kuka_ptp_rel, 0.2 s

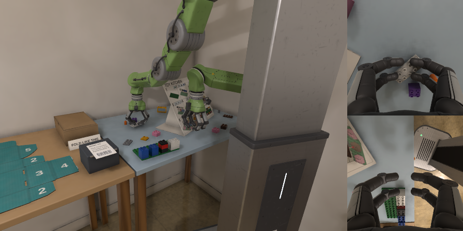R joints -61 -15 33 79 139 121 2, 255 109 86, 0 0 -100, -95 -30 0, 23, tips 19 -19 131, 18 19 130, -18 19 131, -18 -19 131. L joints 16 24 8 47 152 93 32, 541 331 15, 0 0 -100, 25 97 0, 9, tips 18 16 128, 18 -10 127, -18 -21 131, -18 20 131. Torso joints 839. Base. Camera -557 493 467, 89 -31 -34, -31 -95 3

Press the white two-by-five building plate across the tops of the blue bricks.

R: GRIP(22.4)
L: PTP_REL {A1 -0.04, A2 -1.92, A3 2.28, A4 2.52, A5 -1.61, A6 3.80, A7 -1.59}
L: GRIP(9.3)
